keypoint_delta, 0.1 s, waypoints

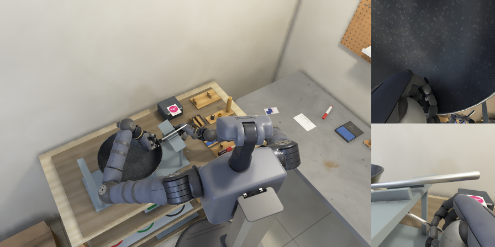R -37 1375 994, -67 73 -10, -47 -32 82, 0, tips 18 40 106, 19 55 107, 7 45 63, -11 43 56, -22 42 51. L -127 1298 912, 69 49 53, 6 -78 63, 0, tips 16 -37 107, 21 -48 106, 7 -45 63, -10 -43 56, -22 -42 51. Base. Camera 1478, 1 78 62, 100 -2 0

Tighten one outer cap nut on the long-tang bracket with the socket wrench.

R492497513517506473514510473t505524484i509470468r501499500l501499500 L502502501500500498500500498t502489495i500505497m500501501r500500500l501501502 B500500500
